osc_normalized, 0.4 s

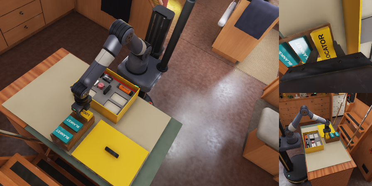R 573 -49 128, -1 0 -100, -100 0 1, 50. Base. Camera 985 354 1191, -56 -16 -81, -52 83 19

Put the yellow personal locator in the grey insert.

[-0.340, -0.213, 0.260, 0.000, 0.000, 0.000, 0.24, 0.000, 0.000, 0.000]
